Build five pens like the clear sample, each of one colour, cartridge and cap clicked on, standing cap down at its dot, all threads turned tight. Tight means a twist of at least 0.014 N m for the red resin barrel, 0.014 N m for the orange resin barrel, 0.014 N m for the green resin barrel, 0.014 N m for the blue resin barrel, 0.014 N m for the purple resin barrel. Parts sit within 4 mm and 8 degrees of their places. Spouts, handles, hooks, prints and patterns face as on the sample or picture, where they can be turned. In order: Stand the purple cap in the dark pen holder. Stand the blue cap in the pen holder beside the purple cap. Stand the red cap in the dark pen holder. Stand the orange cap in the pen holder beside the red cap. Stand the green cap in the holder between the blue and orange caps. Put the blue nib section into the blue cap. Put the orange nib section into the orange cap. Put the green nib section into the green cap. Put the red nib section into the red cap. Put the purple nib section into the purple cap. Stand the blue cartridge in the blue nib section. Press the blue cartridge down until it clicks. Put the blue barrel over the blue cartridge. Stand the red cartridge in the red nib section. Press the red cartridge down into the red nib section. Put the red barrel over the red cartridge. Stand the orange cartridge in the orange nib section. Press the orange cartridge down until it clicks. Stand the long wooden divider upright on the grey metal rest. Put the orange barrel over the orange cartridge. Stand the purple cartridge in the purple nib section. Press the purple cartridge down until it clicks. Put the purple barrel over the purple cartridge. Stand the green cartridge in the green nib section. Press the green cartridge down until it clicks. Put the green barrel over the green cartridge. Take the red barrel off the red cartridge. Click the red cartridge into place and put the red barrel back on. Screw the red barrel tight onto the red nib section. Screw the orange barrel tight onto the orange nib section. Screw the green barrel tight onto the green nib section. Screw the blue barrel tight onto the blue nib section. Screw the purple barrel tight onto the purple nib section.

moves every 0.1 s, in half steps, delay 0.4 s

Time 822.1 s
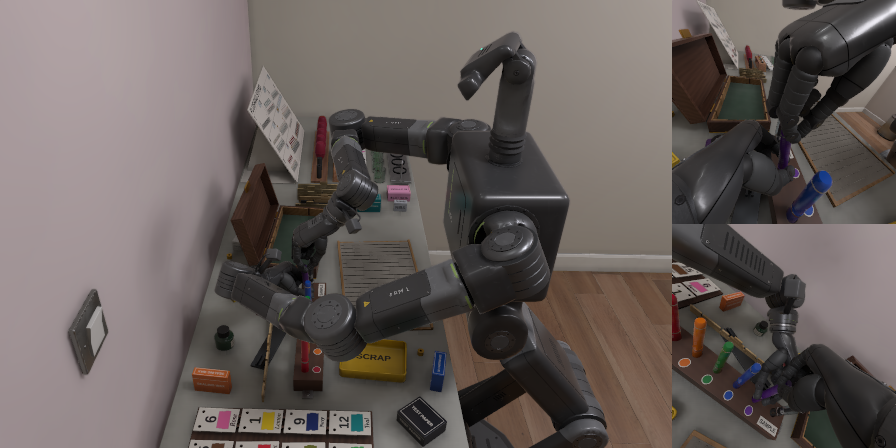C534 R488706515500600499400500491000t513548622i517558623m507545576r491540568l479539561e511657596 L487725515575567499499501400000t516462623i516443625m507455563r490457556l478458551e503680439

Rt497494501i501511501
Rt490499500i507503500
Rt486503500i511497500
Rt488506500i511494500
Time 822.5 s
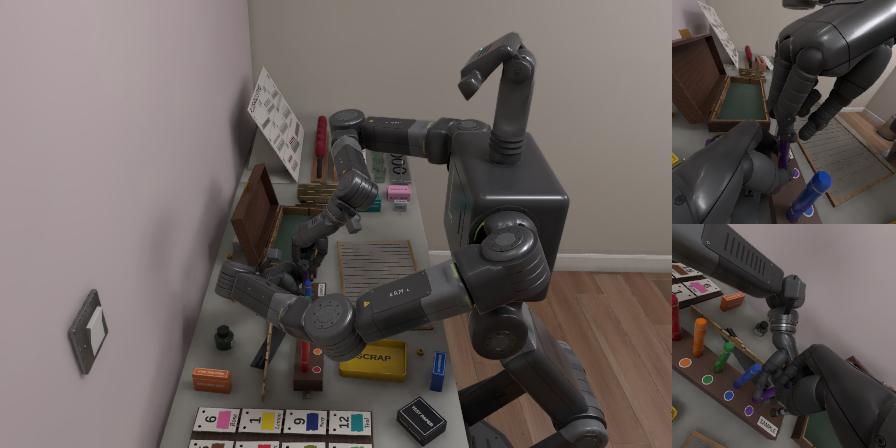C534 R488706514500600500400500491001t518541623i515568625m507545576r491540568l479539561e511657596 L487725515575567499499501400000t516462623i516443625m507455563r490457556l478458551e503680439

Rt495507500i505493500
Rt503510499i499491499
Rt508511498i495490498
Rt510507499i496493499
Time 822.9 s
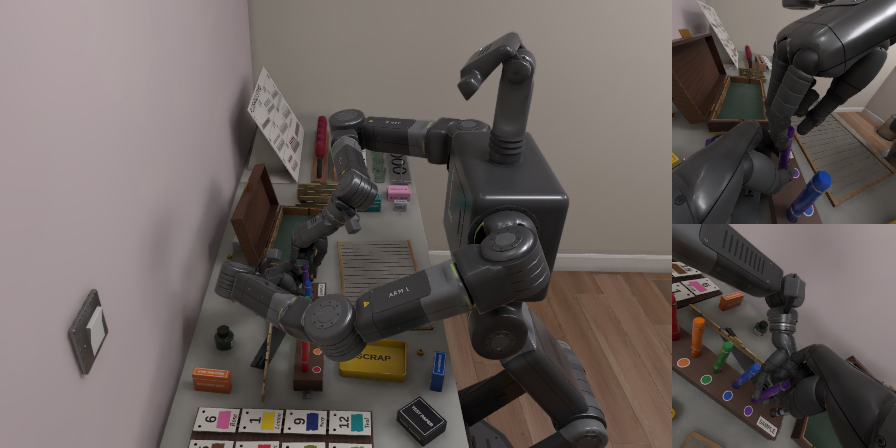C534 R488706515500600500400500491001t505541623i525569625m507545576r491540568l479539561e511657596 L487725515575567499499501400000t516462624i516443625m507455563r490457556l478458551e503680439

hold
Ri498499500
Rt505505497
Rt505505497i497500499
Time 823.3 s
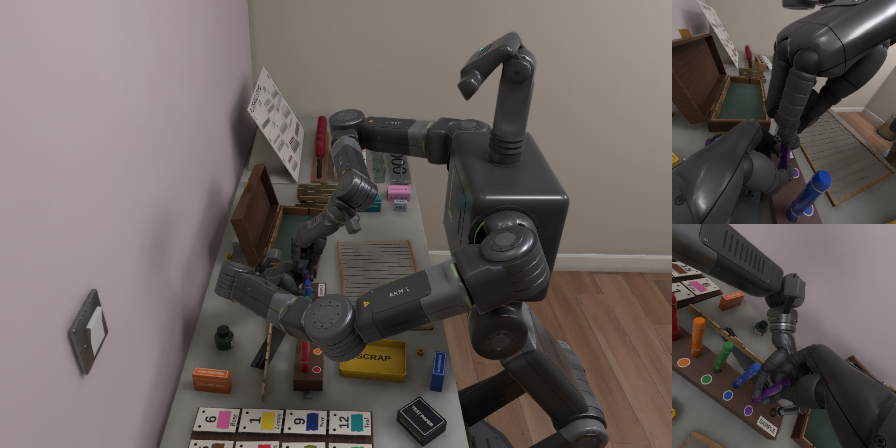C534 R488706515500600500400500491000t508548623i523558624m507545576r491540568l479539561e511657596 L487725515575567499499501400000t516463624i516443625m507455563r490457556l478458551e503680438

Rt505504497i496500499
Rt505504497i496499499
Ri497499499
Rt506505498i498498500
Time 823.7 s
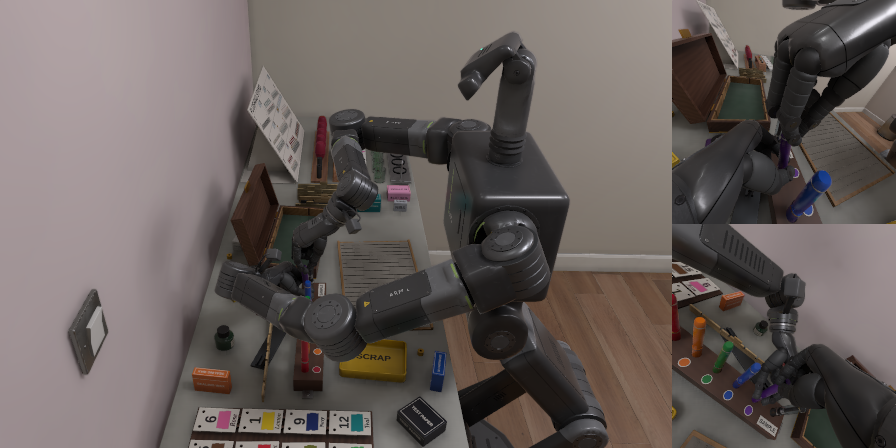C534 R488706515500600500400500491000t514549622i521558624m507545576r491540568l479539561e511657596 L487725515575567499499501400000t516463624i516443625m507455563r490457556l478458551e503680439

Rt503495501i497509502
Rt504492501i497511502
Rt504491501i498513502
Rt499493501
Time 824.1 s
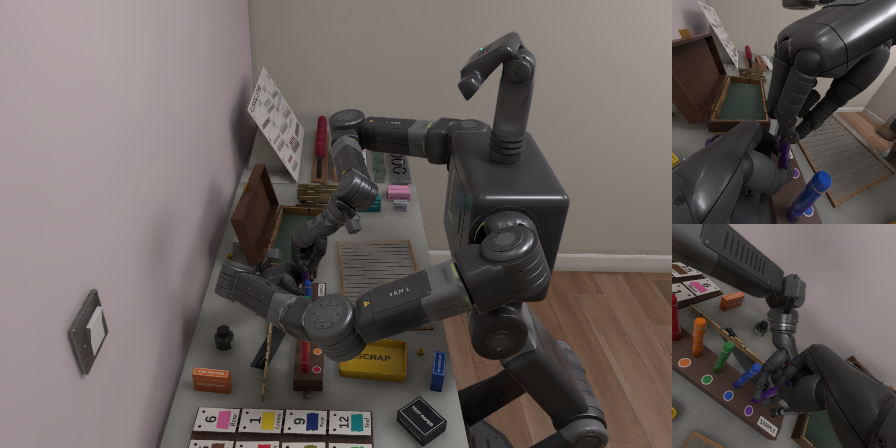C534 R488706514500600499400500491000t514548622i517558623m507545576r491540568l479539561e511657596 L487725515575567499499501400000t516462624i516443625m507455563r490457556l478458551e503680439

Rt493497500i505504500
Rt487502500i510499500
Rt487505500i512495500
Rt492507500i508494500
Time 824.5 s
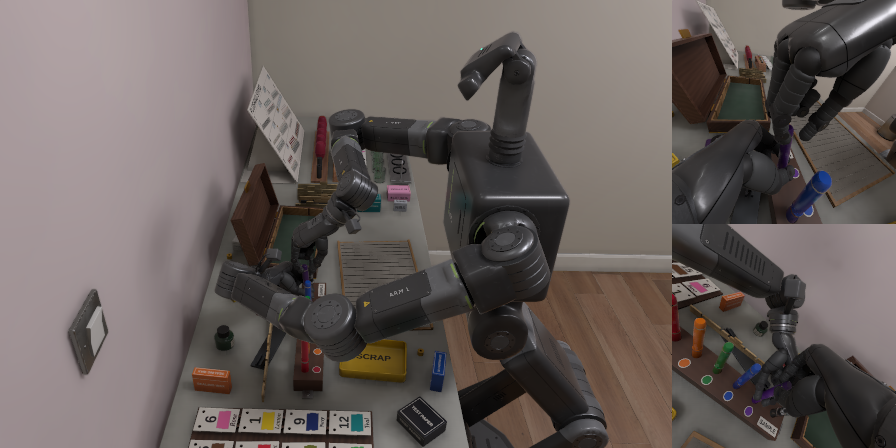C534 R487706515500600500400500491003t518540623i515570625m507545576r491540568l479539561e511657596 L487725515575567499499501400000t516462624i516443625m507455563r490457556l478458551e503680439

Rt500508499i501492499
Rt507510499i497490498
Rt509510498i495490497
Rt508506499i496495499
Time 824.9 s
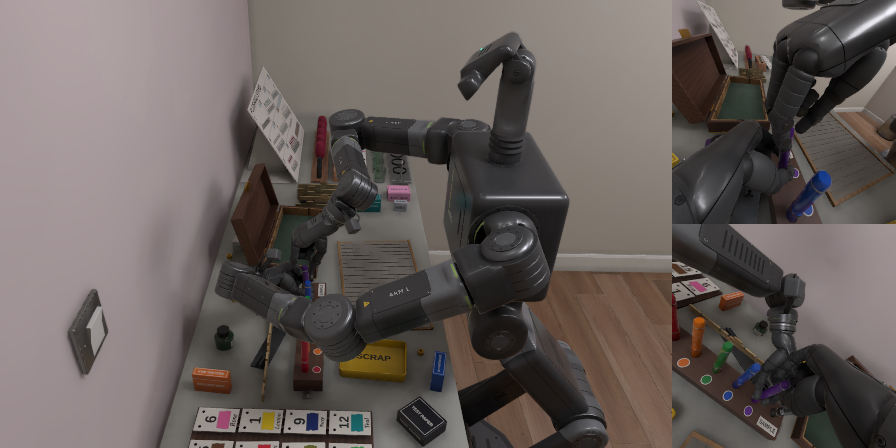C534 R488706515500600500400500492000t504542623i527567625m507545576r491540568l479539561e511657596 L487725515575567499499501400000t516462624i516443625m507455563r490457556l478458551e503680439

Rt507505499
Rt506504498i498501500
Rt505504498i498500500
Rt505504497i497500500
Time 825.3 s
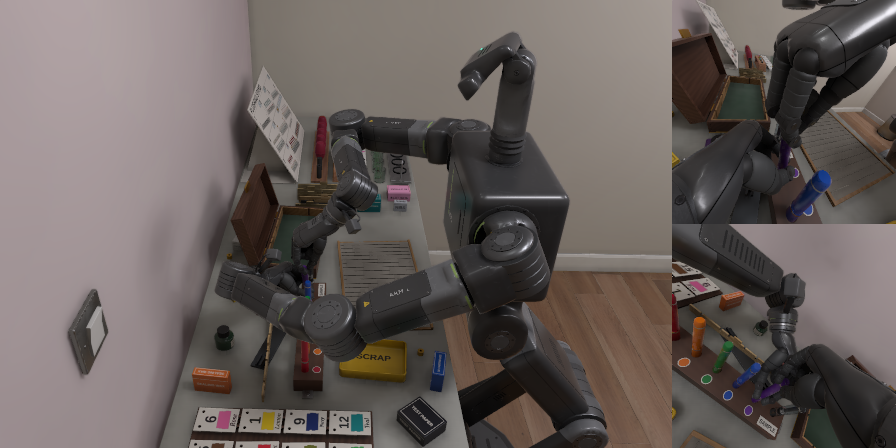C534 R488706515500600500400500491000t509549623i523557623m507545576r491540568l479539561e511657596 L487725515575567499499501400000t516463624i516444624m507455563r490457556l478458551e503680438

Rt505504497i497500500
Ri497499499
Rt505505497i497499499
hold
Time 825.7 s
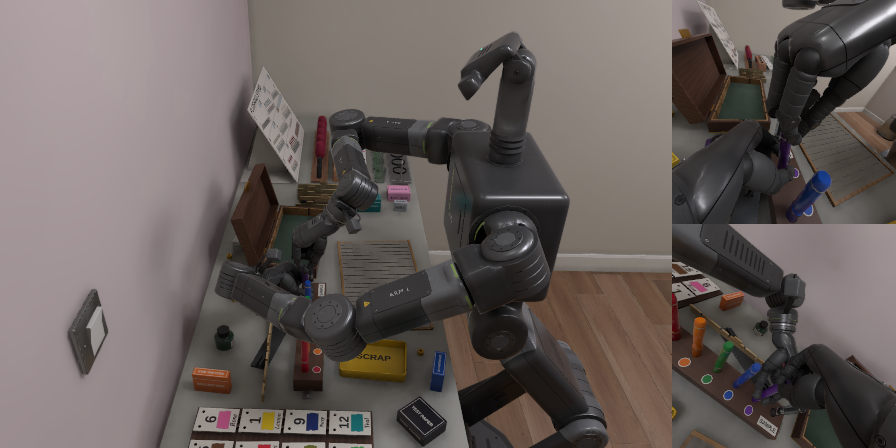C534 R488706515500600500400500491000t514549622i520557623m507545576r491540568l479539561e511657596 L487725515575567499499501400000t516462624i516443624m507455563r490457556l478458551e503680439

Rt504493501i497510502
Rt504490501i497513502
Ri498513502 Lt498493498
Rt496495501i502509501
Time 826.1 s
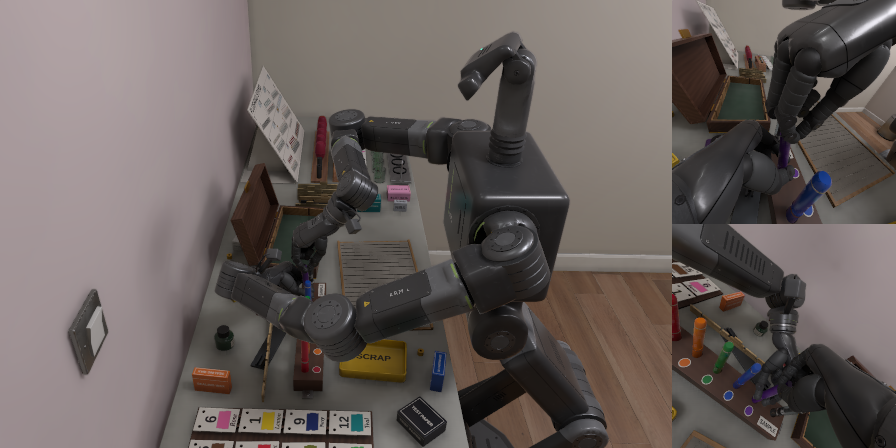C534 R488706514500600499400500491000t514548621i517558623m507545576r491540568l479539561e511657596 L487725515575567499499501400000t516462624i516443625m507455563r490457556l478458551e503680439

Rt490500501i509502501
Rt486504500i512496500
Rt489507500i510494500
Rt496508499i503493499
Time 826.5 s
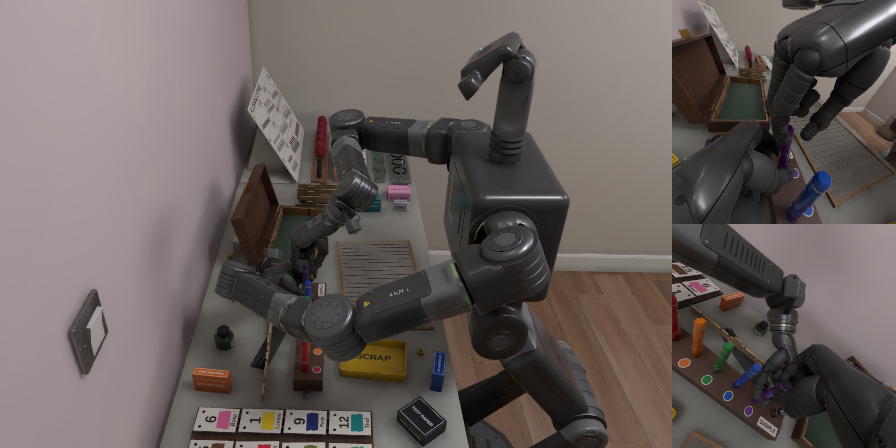C534 R487706515500600500400500491004t517539623i515571625m507545576r491540568l479539561e511657596 L487725515575567499499501400000t516462624i516443625m507455563r490457556l478458551e503680439

R501500499t504510499i498491499
Rt509511498i495490498
Rt509506499i496494499
hold
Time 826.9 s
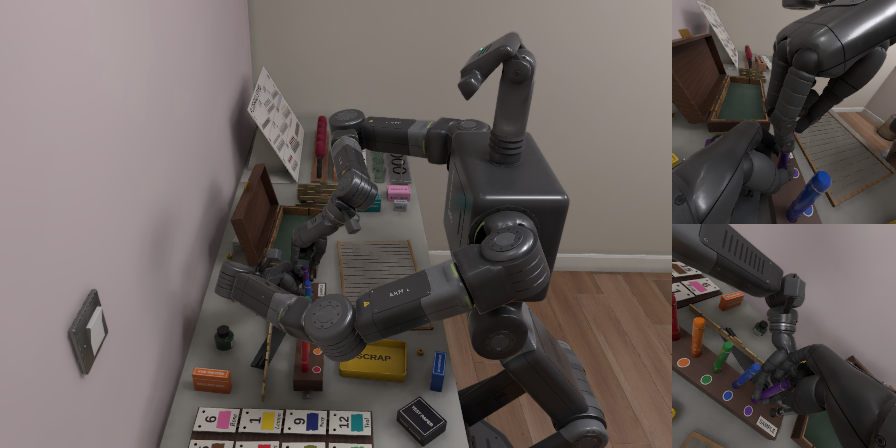C534 R488706515500600500400500492000t503544623i527566625m507545576r491540568l479539561e511657596 L487725515575567499499501400000t516462624i516443625m507455563r490457556l478458551e503680439

Rt507504498i498500499
Ri498499499
Rt505504497i497499499
Rt504504497i496499500
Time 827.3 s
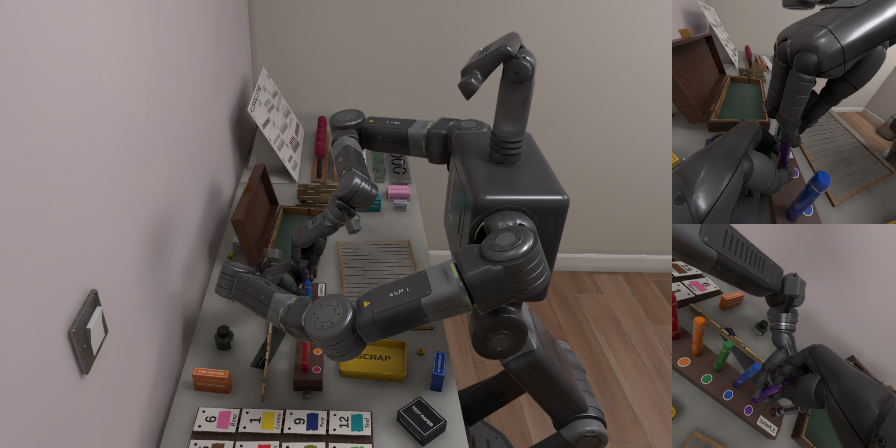C534 R488706515500600500400500491000t510548623i523558624m507545576r491540568l479539561e511657596 L487725515575567499499501400000t515463624i516444624m507455563r490457556l478458551e503680438

Rt504504497i496499500
Rt505504498i497499500
Rt505505498
Rt503495502i497509502
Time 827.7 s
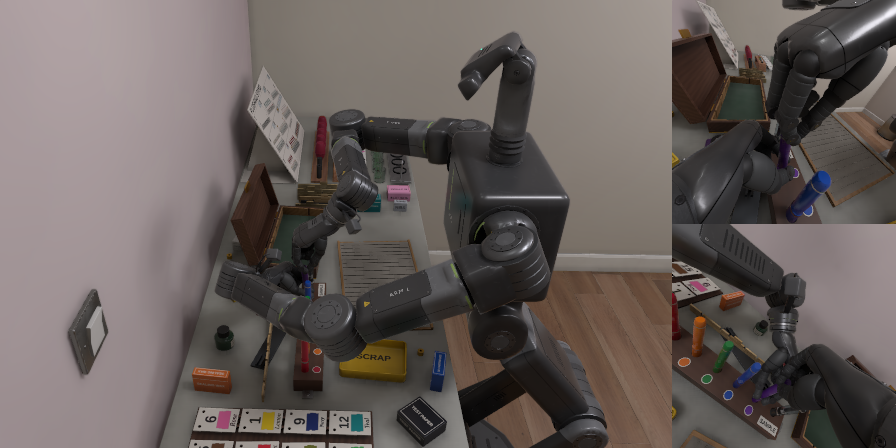C534 R488706515500600500400500491000t515549622i519558623m507545576r491540568l479539561e511657596 L487725515575567499499501400000t516462624i516444624m507455563r490457556l478458551e503680439

R500498500t503492502i497512502
Rt503491501i497513501
Rt498493500i500512501 Lt499492497i502510497
Rt492498500i506505500
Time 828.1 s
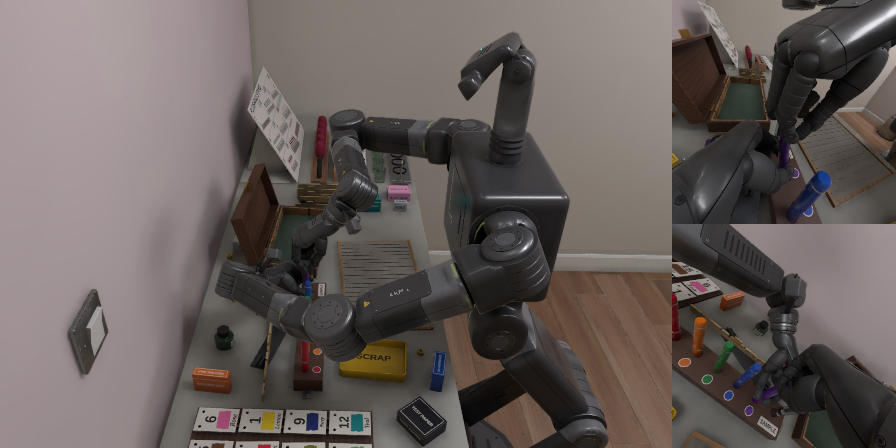C534 R488706514500600499400500491000t515547622i517559624m507545576r491540568l479539561e511657596 L487725515575567499499501400000t516462624i516443625m507455563r490457556l478458551e503680439

Rt487502500i511498500
Rt488506500i512494500
Rt494507500i507493500
Rt501509499i500492499
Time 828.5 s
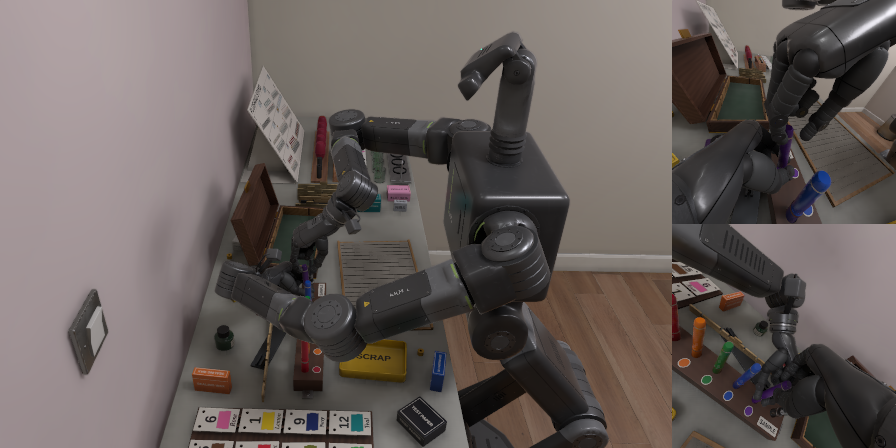C534 R487706515500600500400500491005t515538623i516571625m507545576r491540568l479539561e511657596 L487725515575567499499501400000t516462624i517444625m507455563r490457556l478458551e503680438

Rt507511498i495490498
Rt508510498i495490498
Rt508506499i497496499
Rt507505499i498500500
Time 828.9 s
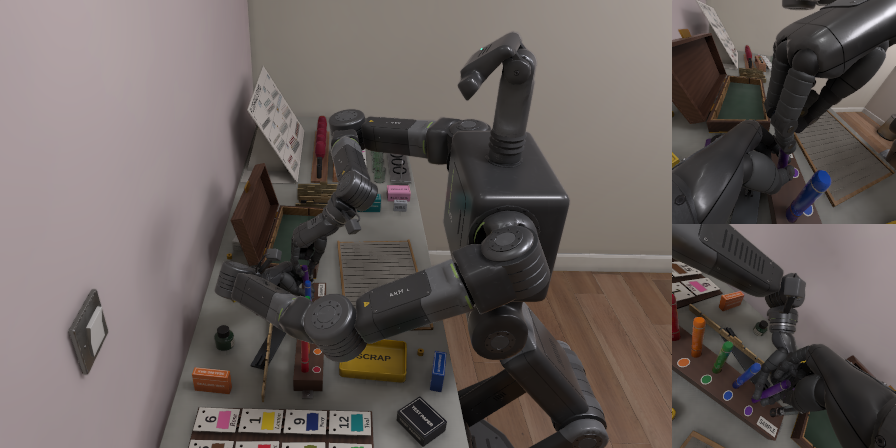C534 R488706515500600500400500492000t504545623i527564625m507545576r491540568l479539561e511657596 L487725515575567499499501400000t516462624i517444625m507455563r490457556l478458551e503680438

Rt507505498i498501500
Rt506505497i497500500
Rt505504497i497500500
Rt504504497i497500500
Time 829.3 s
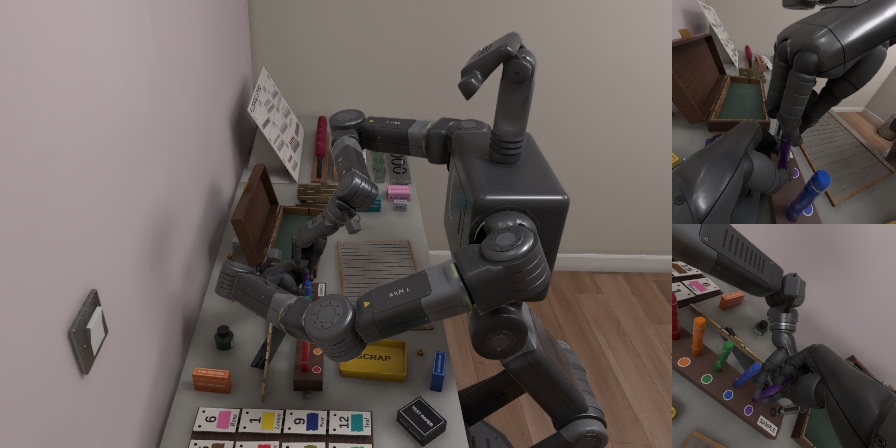C534 R488706515500600500400500491000t510548623i522557623m507545576r491540568l479539561e511657596 L487725515575567499499501400000t516462624i517445625m507455563r490457556l478458551e503680438

Rt504504497i497499499 Lt500491497
hold
Rt505505497
Rt503493501i497511502
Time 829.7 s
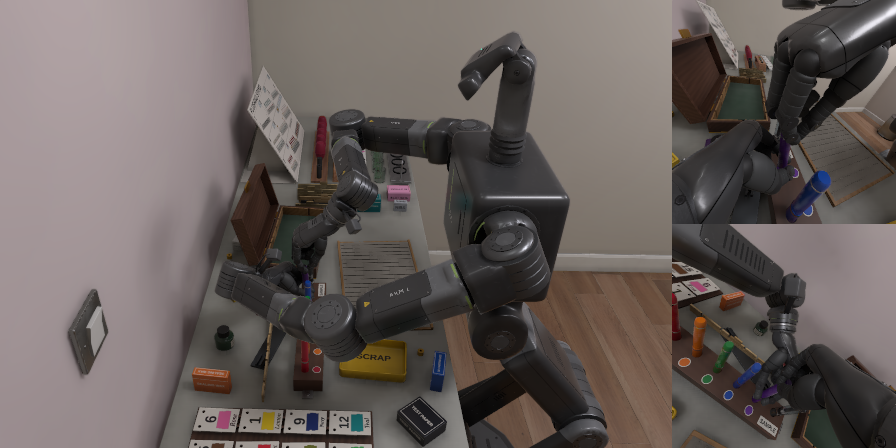C534 R488706515500600500400500491000t515549622i519558623m507545576r491540568l479539561e511657596 L487725515575567499499501400000t516462624i517444625m507455563r490457556l478458551e503680438

Rt503490502i497513502
Rt502491502i498513502
Rt494495501i503509501
Rt489500500i510500500
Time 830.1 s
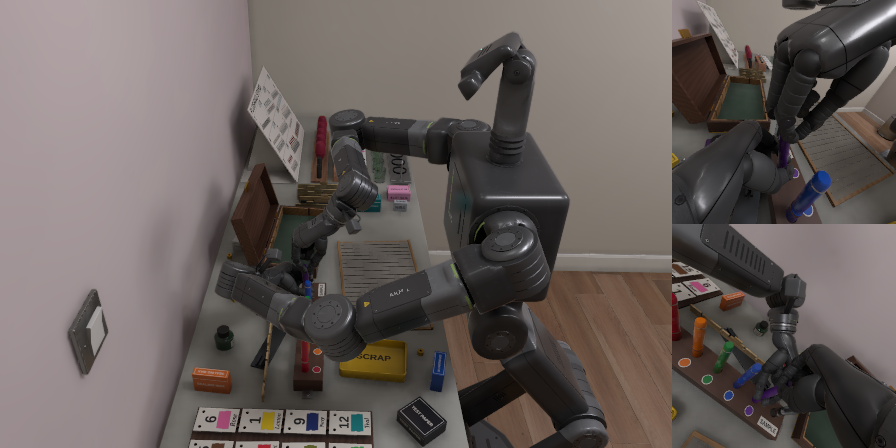C534 R488706514500600499400500491000t515547621i517559623m507545576r491540568l479539561e511657596 L487725515575567499499501400000t516461623i517444625m507455563r490457556l478458551e503680439

Rt486505500i512496500
Rt491507500i509494500
Rt498508499i502493499
R501500499t506510498i497490498
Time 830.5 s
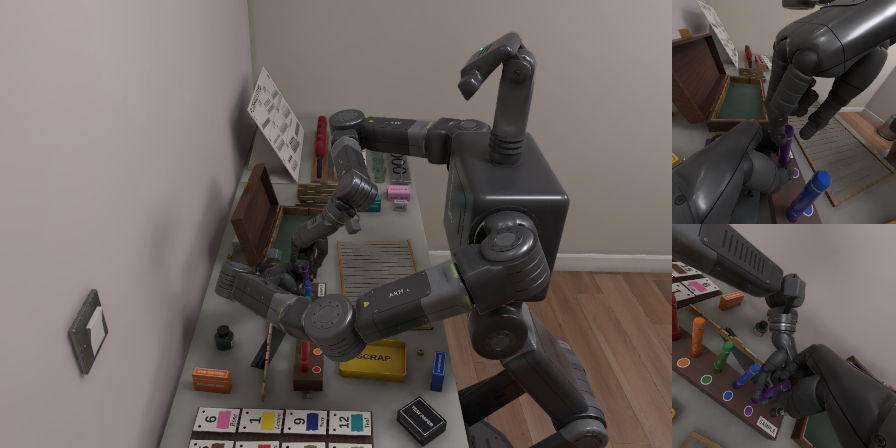C534 R487706515500600500400500492004t512539623i519571625m507545576r491540568l479539561e511657596 L487725515575567499499501400000t516461623i517444625m507455563r490457556l478458551e503680438

Rt509511498i495489498
Rt509506499i496494499
hold
Rt506505498i498501500
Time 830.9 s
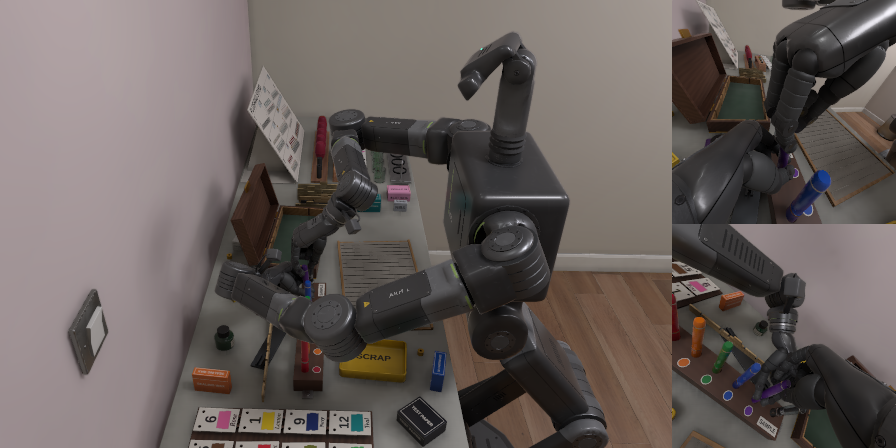C534 R488706515500600500400500492000t505546623i526563624m507545576r491540568l479539561e511657596 L487725515575567499499501400000t516461624i517444625m507455563r490457556l478458551e503680438

Rt505505497
Rt505504497i497500500
Ri497500500
Rt504504497i496499499
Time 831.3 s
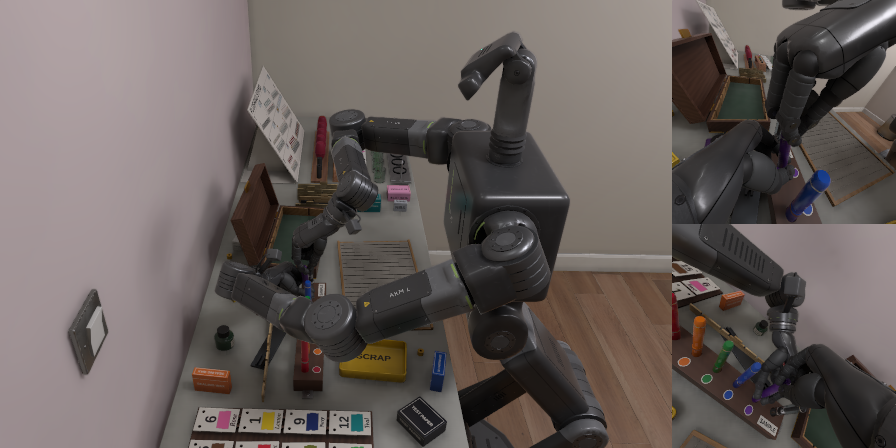C534 R488706515500600500400500491000t512549623i522557623m507545576r491540568l479539561e511657596 L487725515575567499499501400000t516461624i517445625m507455563r490457556l478458551e503680438

hold
Rt505505498
R500498500t503494502i497510502
Rt503491502i497513502
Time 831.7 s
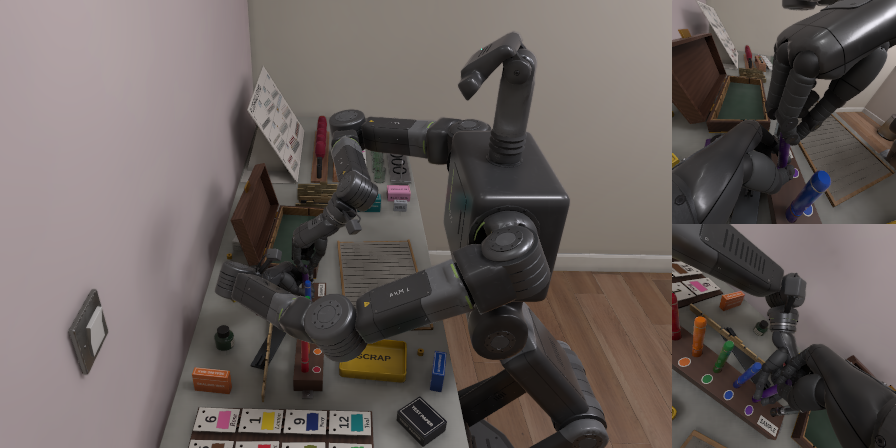C534 R488706515500600500400500491000t515549622i518558623m507545576r491540568l479539561e511657596 L487725515575567499499501400000t516461623i517444625m507455563r490457556l478458551e503680439

Rt503490501
Rt497494500i501509501 Lt500493498
Rt491498500i508502500
Rt487503500i512497500
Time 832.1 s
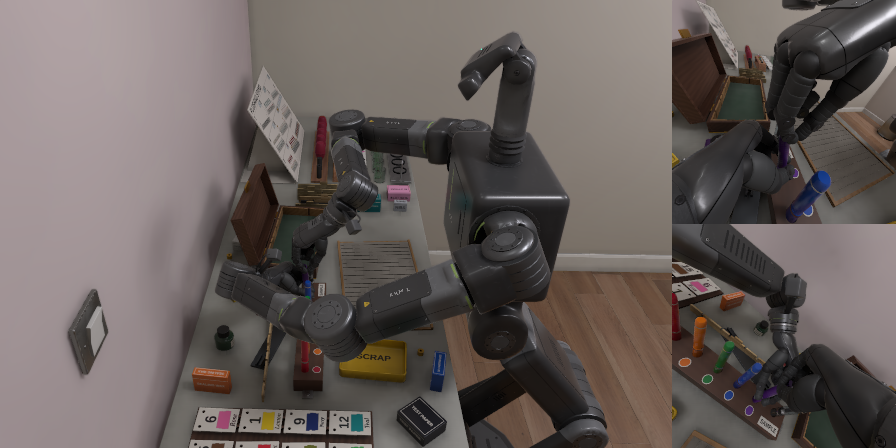C534 R488706514500600499400500491000t517544623i516562624m507545576r491540568l479539561e511657596 L487725515575567499499501400000t516461623i517444625m507455563r490457556l478458551e503680439

Rt488506500i511495500
Rt495508500i505493500
Rt503510499i499491499
Rt508511498i495489498
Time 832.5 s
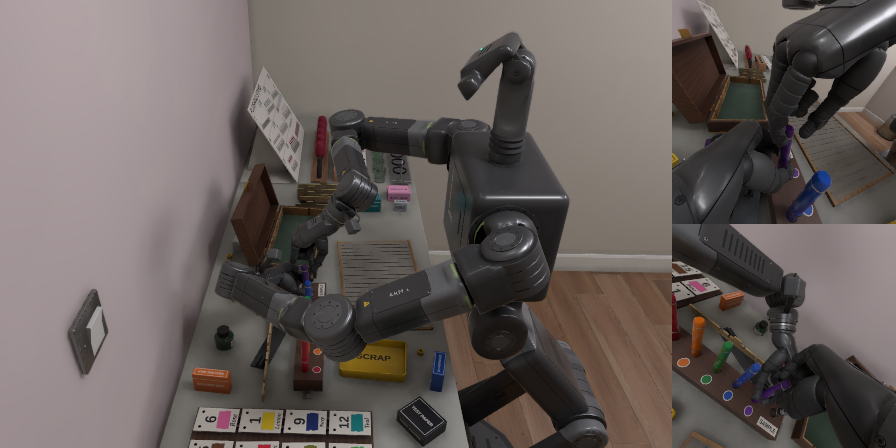C534 R488706515500600500400500492004t510539623i522570625m507545576r491540568l479539561e511657596 L487725515575567499499501400000t516462624i517444625m507455563r490457556l478458551e503680438

Rt509507499i495493499
Rt508506499i497497499
Rt506505498 Lt500491497i500507497
Rt505505497i498500499
